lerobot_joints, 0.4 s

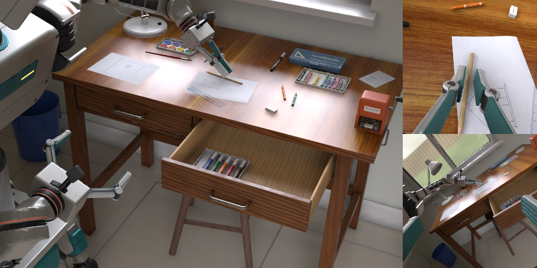R joints 48 28 -6 122 -95 90 -38, 499 -97 1007, -4 100 -7, 91 1 -41, 144. L joints 115 121 -108 96 -64 46 -69, 447 748 784, 76 -12 -64, -15 -99 0, 16. Torso joints 145. Camera 1147 -1016 1823, -33 75 -57, 91 42 2
{"right_j1.pos": 47.7, "right_j2.pos": 28.3, "right_j3.pos": -6.2, "right_j4.pos": 122.0, "right_j5.pos": -95.0, "right_j6.pos": 89.5, "right_j7.pos": -37.9, "right_grip.pos": 100, "left_j1.pos": 114.7, "left_j2.pos": 120.5, "left_j3.pos": -107.5, "left_j4.pos": 95.6, "left_j5.pos": -64.3, "left_j6.pos": 45.8, "left_j7.pos": -68.8, "left_grip.pos": 11, "t1.pos": 145.1}

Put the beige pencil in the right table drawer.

{"right_j1.pos": 47.9, "right_j2.pos": 28.3, "right_j3.pos": -6.2, "right_j4.pos": 122.0, "right_j5.pos": -95.0, "right_j6.pos": 89.5, "right_j7.pos": -37.7, "right_grip.pos": 100, "left_j1.pos": 116.6, "left_j2.pos": 120.5, "left_j3.pos": -109.7, "left_j4.pos": 95.0, "left_j5.pos": -64.4, "left_j6.pos": 45.2, "left_j7.pos": -69.3, "left_grip.pos": 11, "t1.pos": 144.4}
